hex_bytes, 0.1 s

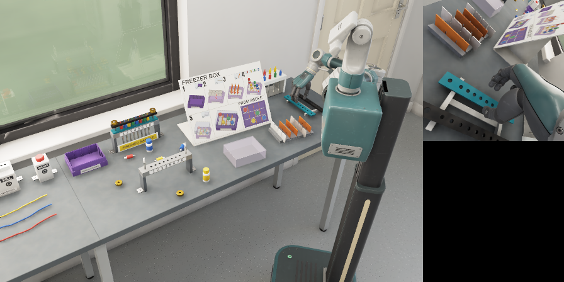R 457 1104 1812, 0 100 0, -86 0 -52, 41, tips 15 19 124, 24 75 125, 7 75 125, -10 40 66, -22 39 60. Base. Camera 1163, 0 61 80, 100 -1 0

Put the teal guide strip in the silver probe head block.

8017FE862800800800918800800800800800800800800800800800800800800800800800800
